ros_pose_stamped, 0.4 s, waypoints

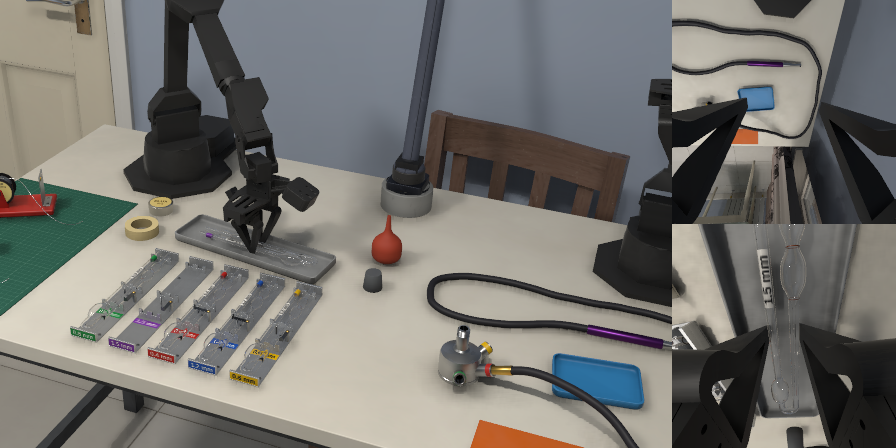R 277 -190 16, 1 3 -100, -99 14 0, 25. L 300 472 321, -3 7 -100, -3 100 7, 66. Camera 1476 369 807, -82 -29 -49, -35 94 4
right_pose: {position: {x: 0.2767, y: -0.1904, z: 0.0161}, orientation: {x: -0.656, y: 0.754, z: 0.008, w: 0.011}}
right_gripper: {position: 0.0250}
left_pose: {position: {x: 0.3004, y: 0.4724, z: 0.3206}, orientation: {x: 0.014, y: -0.999, z: -0.036, w: 0.014}}
left_gripper: {position: 0.0660}

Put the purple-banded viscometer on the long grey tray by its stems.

right_pose: {position: {x: 0.2766, y: -0.1905, z: 0.0161}, orientation: {x: -0.654, y: 0.757, z: 0.008, w: 0.009}}
right_gripper: {position: 0.0410}
left_pose: {position: {x: 0.3007, y: 0.4729, z: 0.3205}, orientation: {x: 0.015, y: -0.999, z: -0.035, w: 0.012}}
